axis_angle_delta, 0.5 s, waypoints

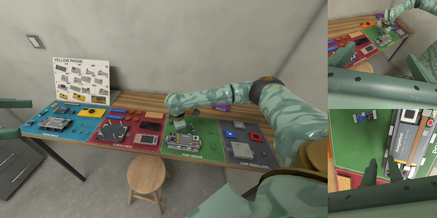R 446 -313 60, 9 -21 -97, -95 27 -15, 24. L 453 142 371, 1 -92 -39, -99 -5 9, 110. Base. Camera 125 -42 568, 64 -37 -67, -50 -87 0

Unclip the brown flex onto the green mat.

right position: -3.6 4.2 -0.5; rotation: 0.50 0.13 -0.86 25.2
left position: 0.0 0.0 0.0
base: 0.0 0.0 0.0
